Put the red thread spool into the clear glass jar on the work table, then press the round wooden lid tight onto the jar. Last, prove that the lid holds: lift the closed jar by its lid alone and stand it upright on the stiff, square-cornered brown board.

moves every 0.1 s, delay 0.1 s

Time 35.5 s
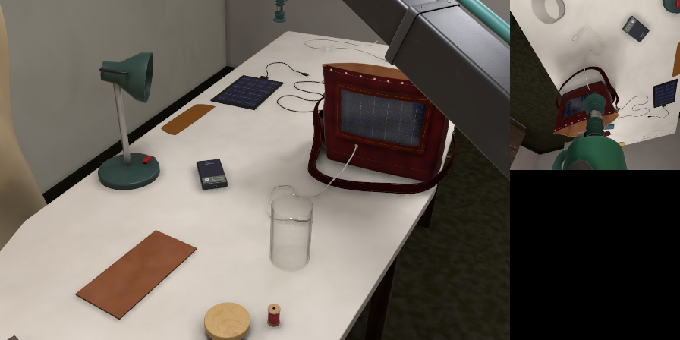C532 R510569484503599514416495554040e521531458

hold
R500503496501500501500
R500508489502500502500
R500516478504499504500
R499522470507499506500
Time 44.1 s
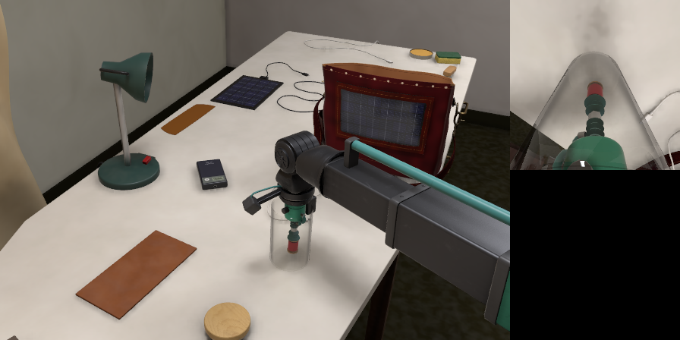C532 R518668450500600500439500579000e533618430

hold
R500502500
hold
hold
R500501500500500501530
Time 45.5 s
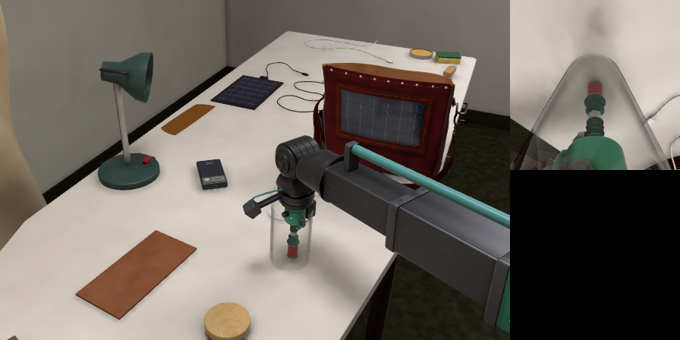C532 R518667450499600500439500579040e533615430

R501457500
R500451500
R498451497
R494454492
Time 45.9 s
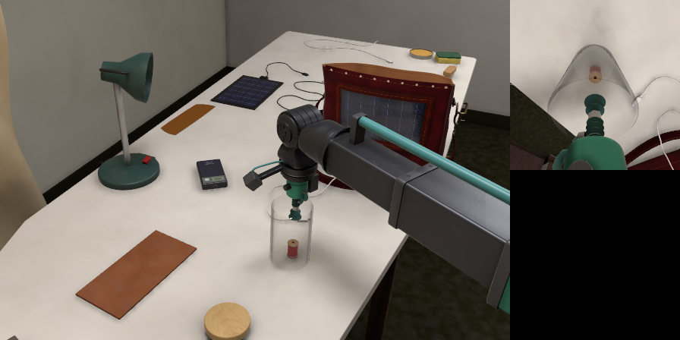C532 R518648450499600500439500579040e533598429

R487466482
R479480470
R473491461
R471497457
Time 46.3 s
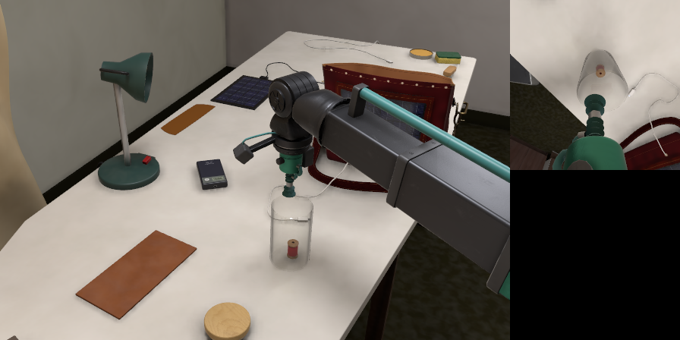C532 R512635440500600500439500579040e526590419

R470500457
R470500457
R471503457
R472508457
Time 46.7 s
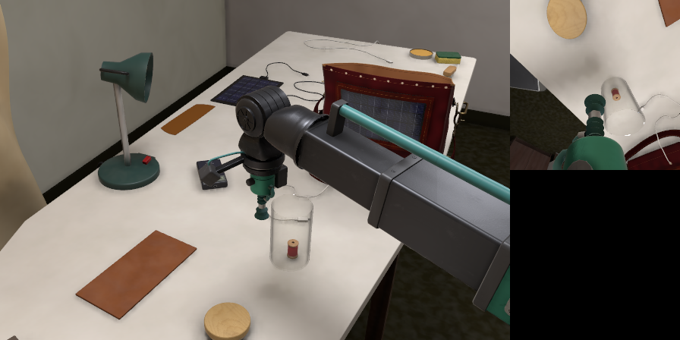C532 R499635422500600500439500579040e516590402

R474519462
R479531470
R485539478
R492540488500500500500
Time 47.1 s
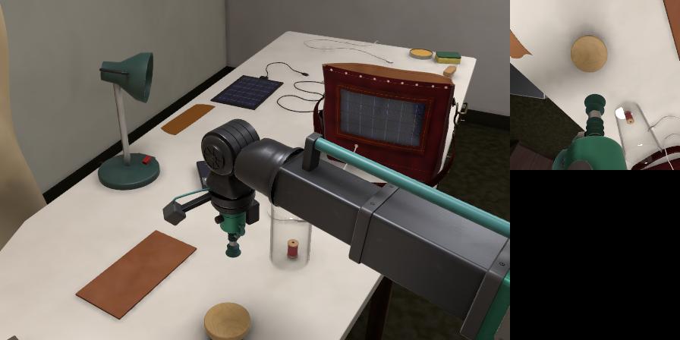C532 R489645407500600500439500579040e508600390

R497534496
R499525499
R500515499
R500507500
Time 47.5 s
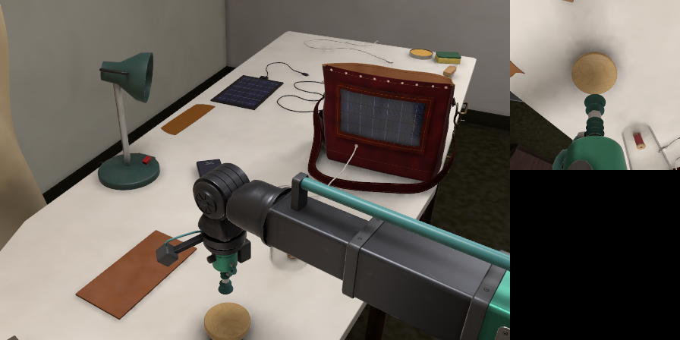C532 R487658405500600500439500579040e507610389

hold
hold
hold
R500506500500500500460
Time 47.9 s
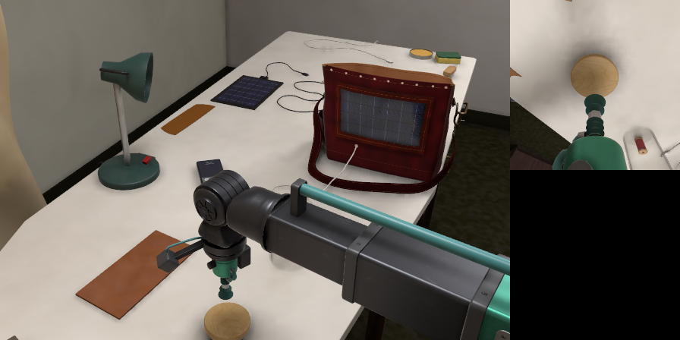C532 R487659405500600500439500579040e507610389

R500515500
R501523500
R501527500
R501524501
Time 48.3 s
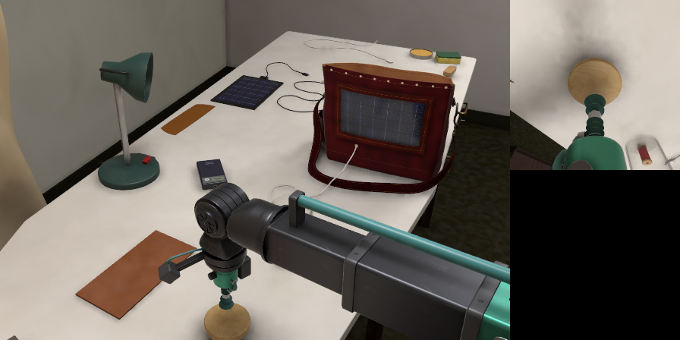C532 R487668405500600500439500579000e507618389

R500518500
R500513500
R500510500
R500505500
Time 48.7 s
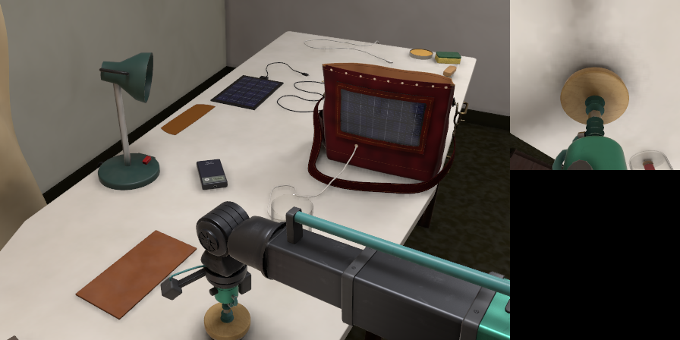C532 R487674405500600500439500579000e507623390

R500503500
hold
hold
R500495500
R500485500
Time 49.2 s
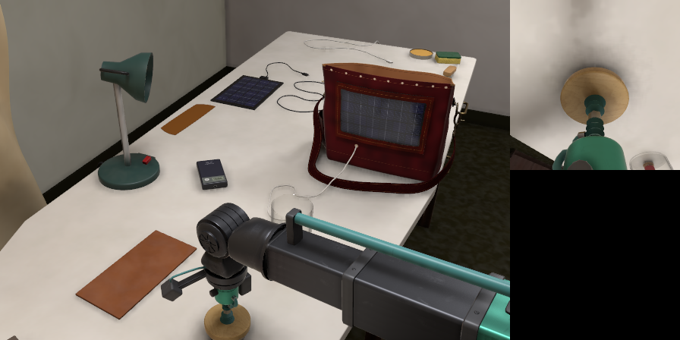C532 R487674405500600500439500579000e507623390

R501472501
R502463502
R504456506
R507453510
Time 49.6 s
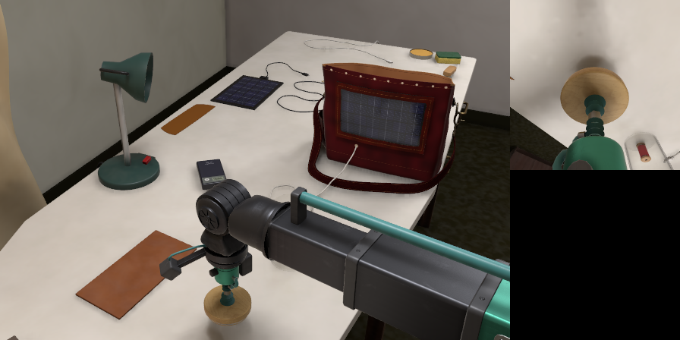C532 R488659406500600500439500579000e508610390

R511452517
R515457523
R519464529
R523470535
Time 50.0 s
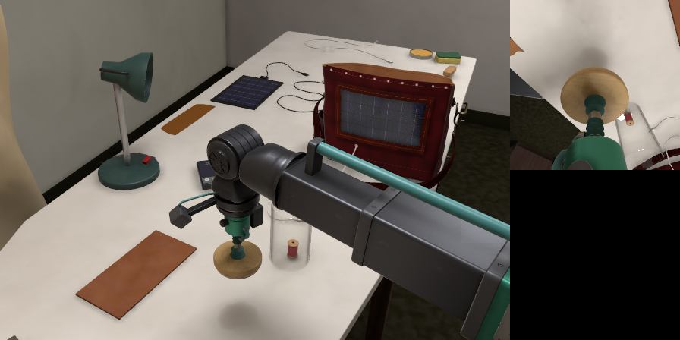C532 R494641415500600500439500579000e513594399

R525479539
R528486542
R528493542
R528497542
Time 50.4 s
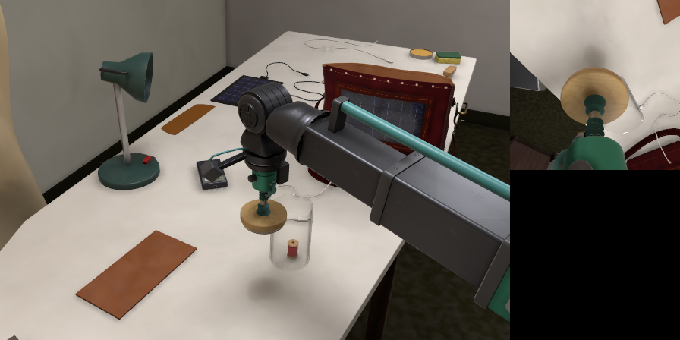C532 R506634432500600500439500579000e522588414

R526499539
R522500533
R517501525
R511501517
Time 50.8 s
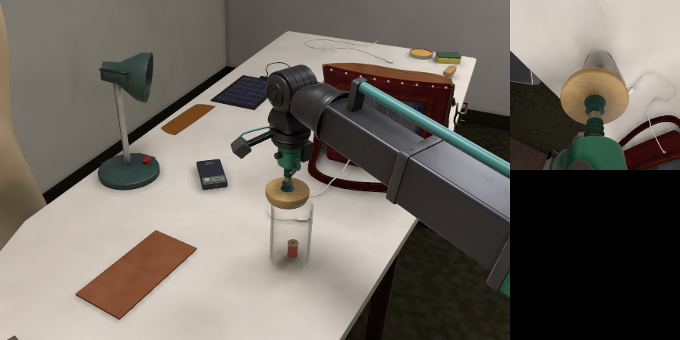C532 R515634446500600500439500579000e530588427

R505500509
hold
hold
R500500499
R500501500
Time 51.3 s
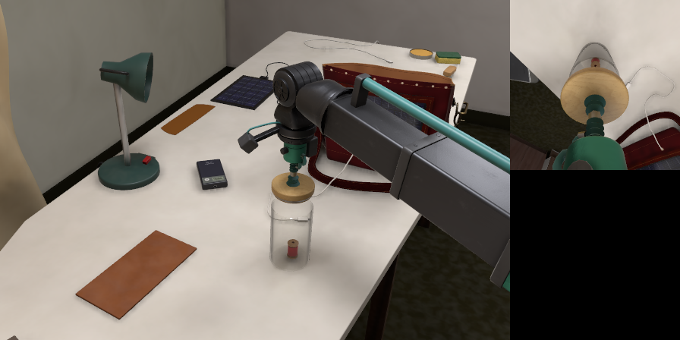C532 R517634449500600500439500579000e531588429

R500507500
R500514500
R500517500
R500518500
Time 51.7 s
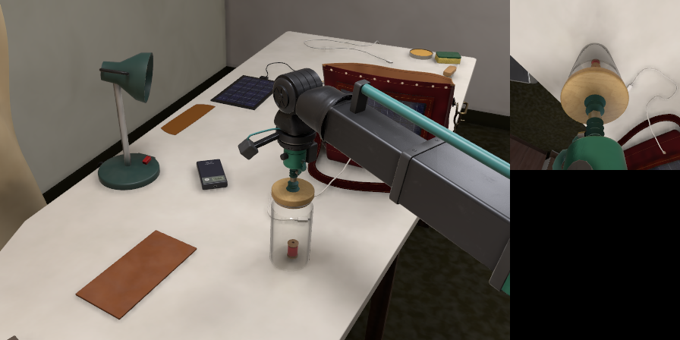C532 R517639449500600500439500579000e531593429

R500516500
R500513500
R500512500
R500513500
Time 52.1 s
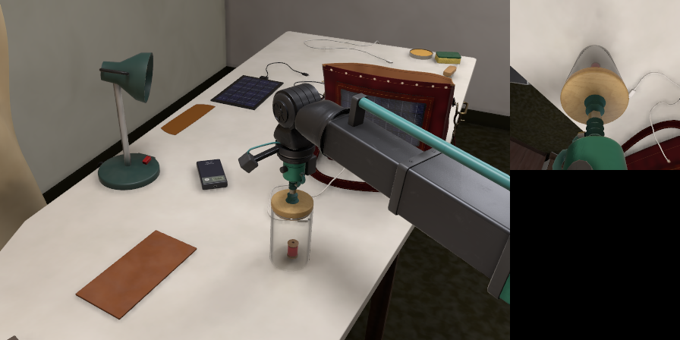C532 R517644449500600500439500579000e531597429

R500517500
R500518500
R500515500
R500513500
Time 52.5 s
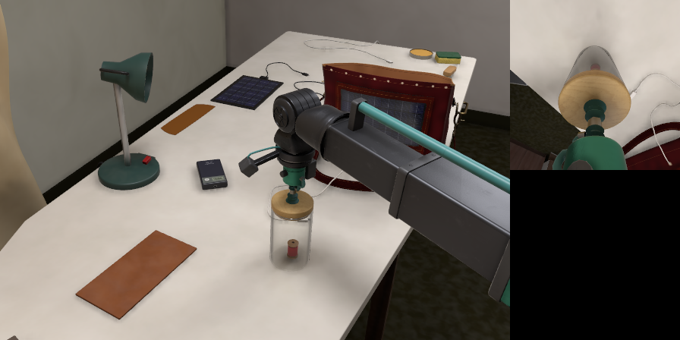C532 R517646449500600500439499579000e531599429

R500507500
R500500500
R500491500
R500483500
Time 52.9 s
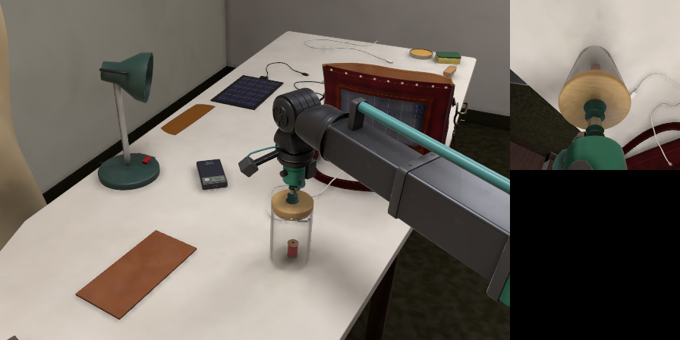C532 R517645449500600500439500579000e531598428

R500479499
R500483499
R500487500
hold
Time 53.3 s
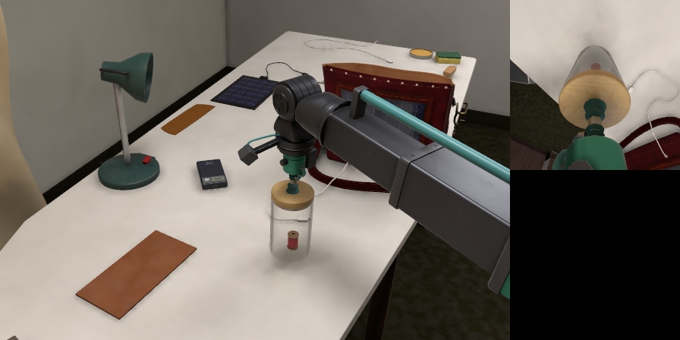C532 R517639449500600500439500579000e531592428

hold
hold
R500498500
hold
R500496500
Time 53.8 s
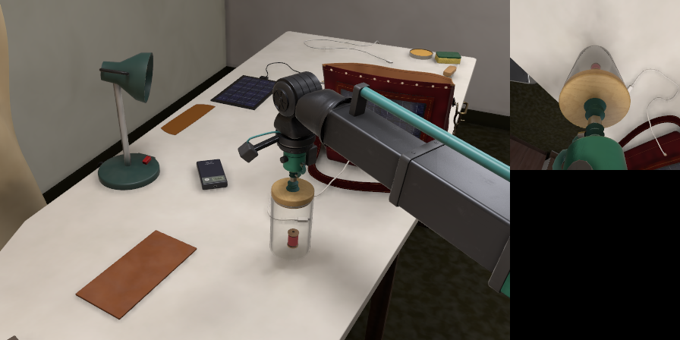C532 R517638449500600500439500579000e531592428

R500489500
R496481499
R488476498
R476476497
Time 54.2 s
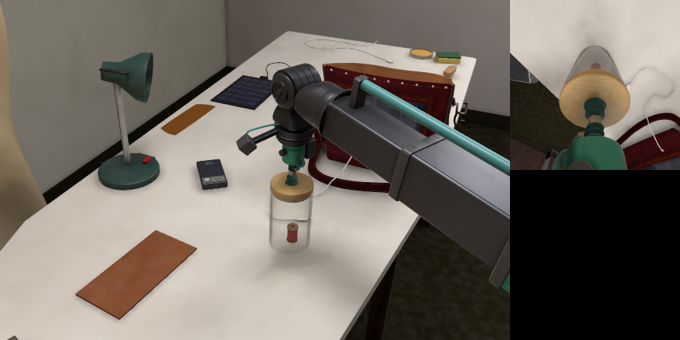C532 R514632448500600500439500579000e529587428

R463485495
R453493494
R448497494
R446497494
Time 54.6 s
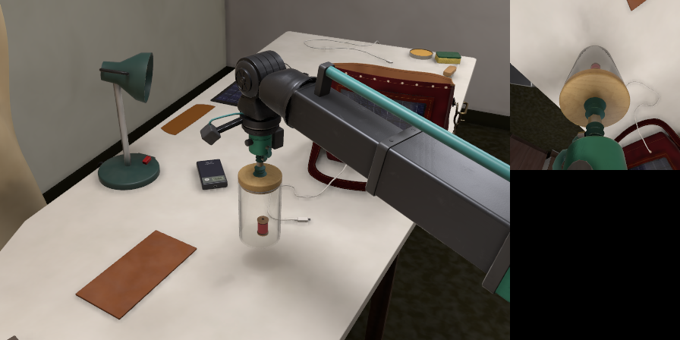C532 R496629446500600500439500579000e512584427

R447498493
R447498493
R446498493
R446497493
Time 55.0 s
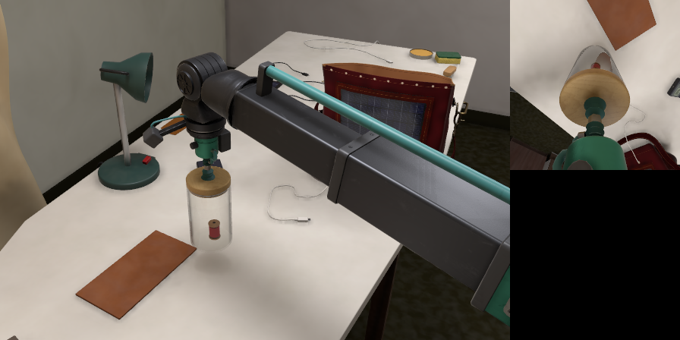C532 R472629443500600500439500579000e490583426

R447497493
R447498493
R453500494
R461505495
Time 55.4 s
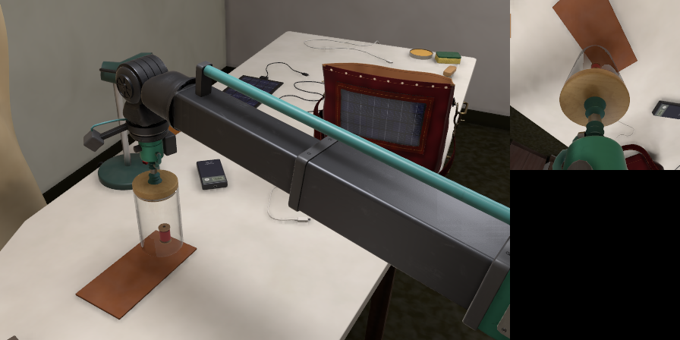C532 R450629441500600500439500579000e470584425

R475515497
R488523499
R497524499
R499521499
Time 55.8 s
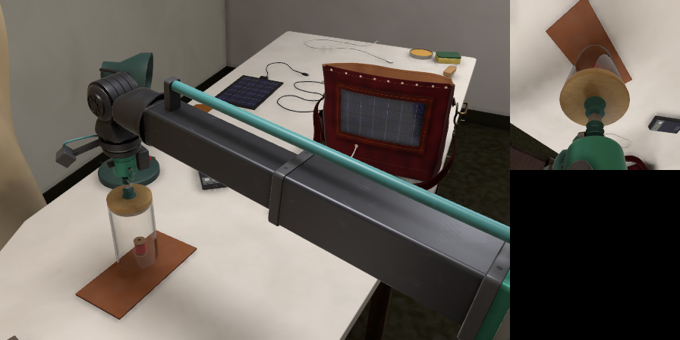C532 R443639440500600500439500579000e463592425

R500514499
R501508500
R501502500
hold
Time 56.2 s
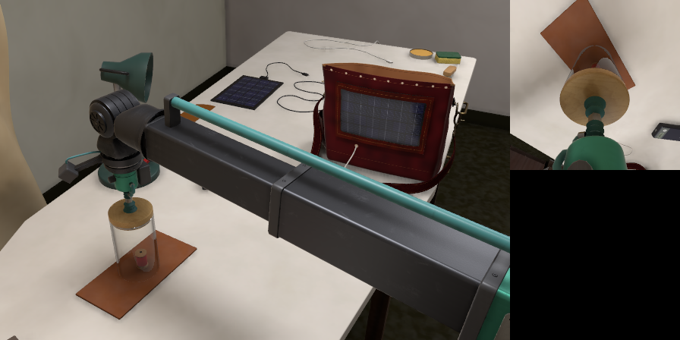C532 R443643440500600500439500579000e463596425

hold
R500503500500500500530
hold
hold
hold
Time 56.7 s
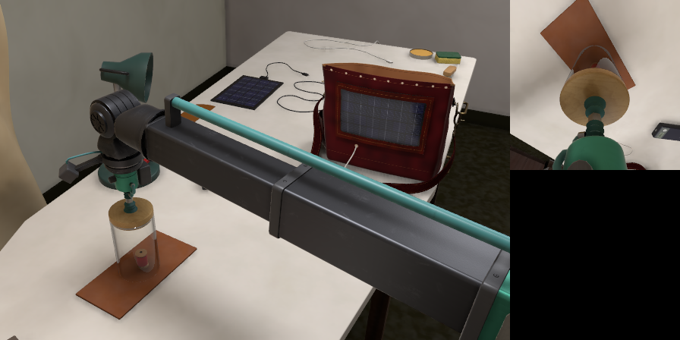C532 R443643440500600500439500579040e463596425

hold
hold
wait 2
R500499500
R500492500
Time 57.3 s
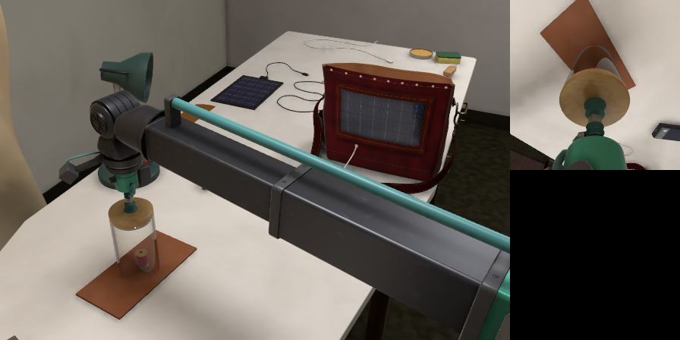C532 R443643440500600500439500579040e463596424

R501484500501500501500
R502474499504500505500
R505468496507500509500
R510468492509500512500
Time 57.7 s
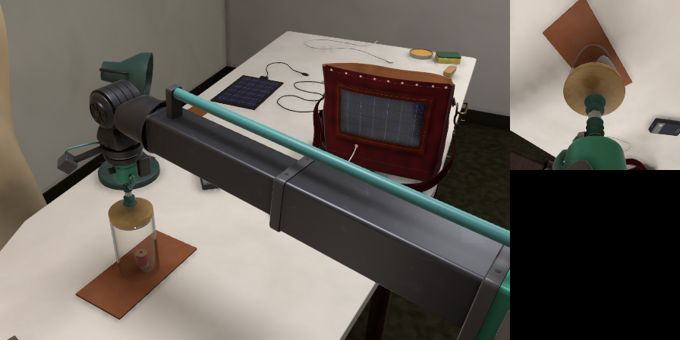C532 R444635440495600504439494579040e467587421

R514472489510500513500
R517477487510500513500
R519481486510500513500
R520483485510500514500
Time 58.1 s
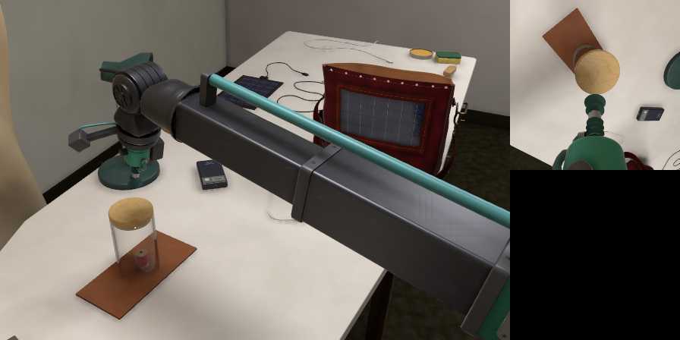C532 R450624435477596518443471577040e483581409

R521484484510500513500
R522484483510500512500
R521485484508500511500
R517487487506500508500
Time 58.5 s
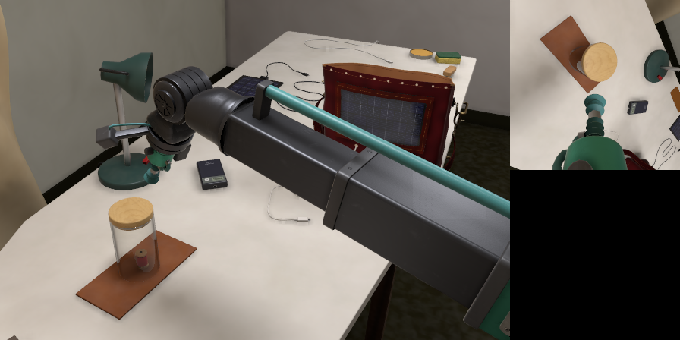C532 R459617428460586531450451571040e500579396

R511491491504500504500
R505496496
R501499499500500501500
hold
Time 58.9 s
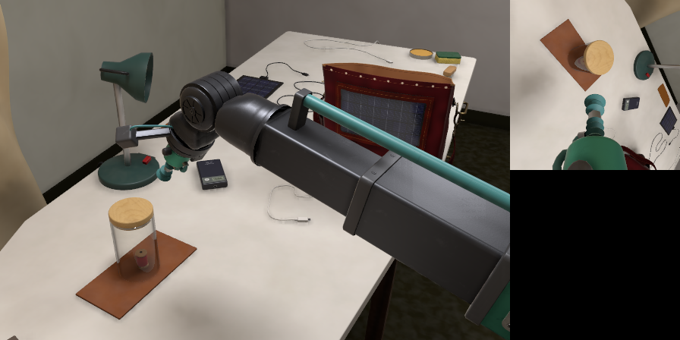C532 R463614424455582535453444569040e504579392

hold
hold
hold
hold
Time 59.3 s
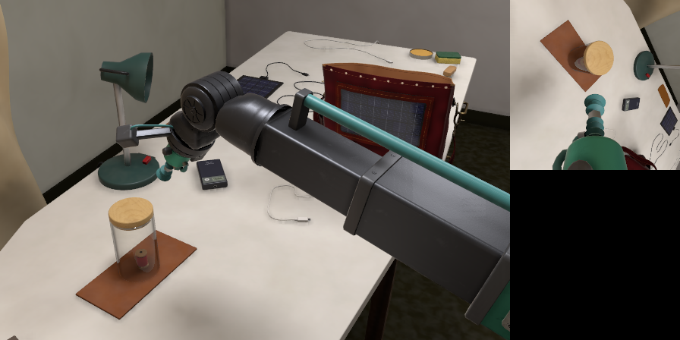C532 R463614424454582535453444569040e504579392

hold
hold
hold
hold
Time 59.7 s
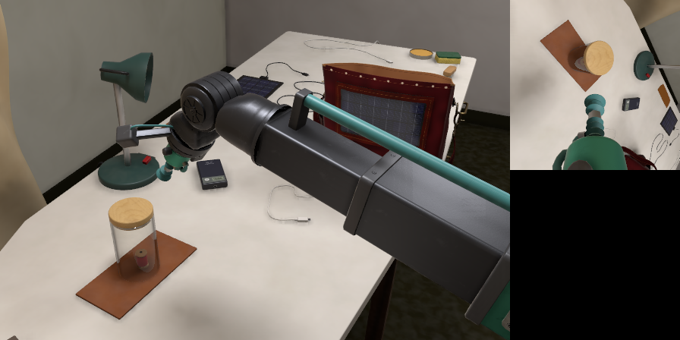C532 R463614424454582535453444569040e504579392

done
